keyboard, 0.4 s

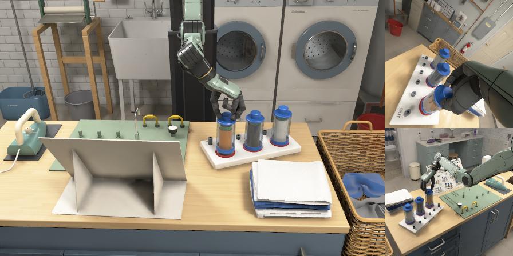R 112 669 1224, 0 100 0, 100 0 -6, 29, tips 19 30 149, 31 78 150, 8 79 150, -14 52 68. Camera 1725, -1 51 86, 100 2 0

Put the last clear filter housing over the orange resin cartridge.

> f3 s1 x14 thumb 1 0 0
